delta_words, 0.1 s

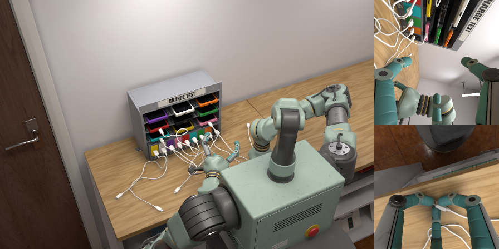R 241 1254 1127, 0 100 1, -93 0 38, 10, tips 0 -14 132, 11 5 133, -11 5 133. L 82 1081 1114, 18 1 98, -69 -71 13, 111, tips 0 63 147, 55 -31 147, -55 -32 146. Base. Camera 1253, -2 66 75, 100 3 0

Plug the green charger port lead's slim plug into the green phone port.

R right 1 up 1 tipaway 0 close 10t500502499i492497495m507497496 L right 0 close 3t500497500i497502500m504502500 B500500500
